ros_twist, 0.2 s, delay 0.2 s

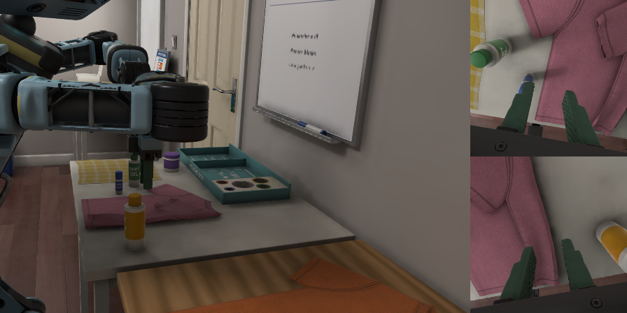R 383 -70 898, -1 1 -100, 0 -100 -1, 32. L 391 135 925, 0 -1 -100, -1 -100 1, 35. Base. Camera 188 -1066 1248, 38 89 -26, 93 -37 7

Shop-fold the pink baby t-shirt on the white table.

right_twist: {linear: {x: -0.125, y: 0.058, z: -0.016}, angular: {x: 0.02, y: 0.01, z: 0.00}}
right_gripper: {position: 0.026}
left_twist: {linear: {x: 0.101, y: 0.051, z: 0.002}, angular: {x: 0.00, y: 0.00, z: 0.00}}
left_gripper: {position: 0.035}
cmd_vel: {linear: {x: 0.000, y: 0.000}, angular: {z: 0.00}}
